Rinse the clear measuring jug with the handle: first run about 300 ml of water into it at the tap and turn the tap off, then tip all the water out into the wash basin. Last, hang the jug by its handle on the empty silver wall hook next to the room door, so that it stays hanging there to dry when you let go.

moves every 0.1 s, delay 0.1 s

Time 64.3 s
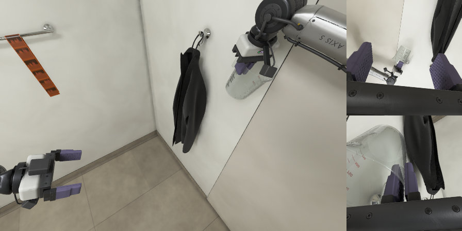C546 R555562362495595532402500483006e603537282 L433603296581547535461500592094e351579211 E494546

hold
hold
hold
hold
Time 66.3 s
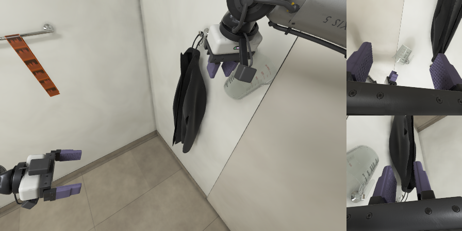C546 R526550337495595531402501482030e595526280 L433603296581547535461500592094e351579211 E494546

R493500494
hold
hold
hold
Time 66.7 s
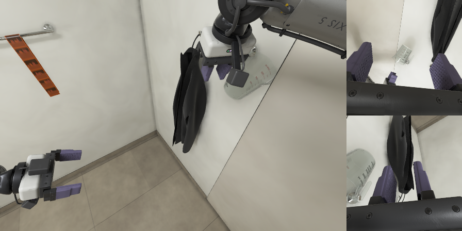C546 R524550335495595531402500482030e595526280 L433603296581547535461500592094e351579211 E494546

hold
hold
hold
hold
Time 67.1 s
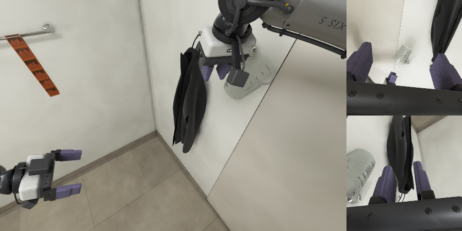C546 R524550335495595531402500482030e595526280 L433603296581547535461500592094e351579211 E494546

hold
hold
hold
hold
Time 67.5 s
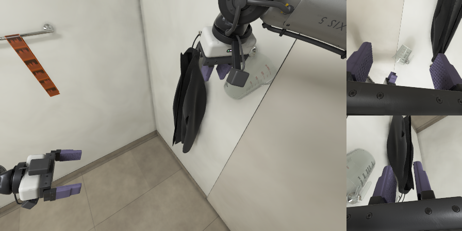C546 R524550335495595531402500482030e595526280 L433603295581547535461500592094e351579211 E494546

hold
hold
hold
hold
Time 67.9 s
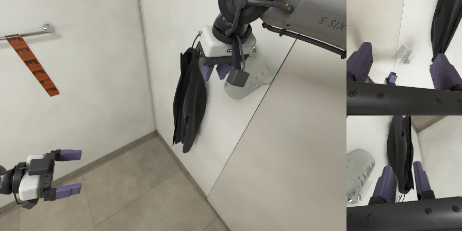C546 R524550335495595531402500482030e595526280 L433603295581547535461500592094e351579211 E494546

done
